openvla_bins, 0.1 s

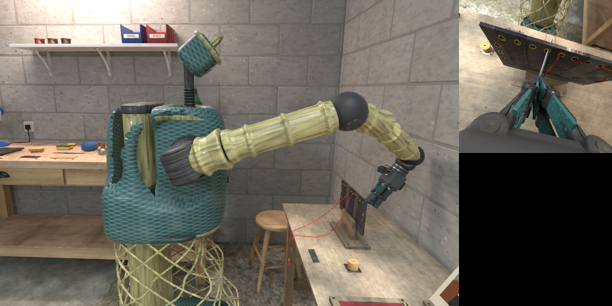R 590 197 1189, -53 81 23, 9 -22 97, 3. Base. Camera 1326, 0 -98 -22

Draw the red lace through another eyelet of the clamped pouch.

128 126 128 128 127 124 0 128 128 128
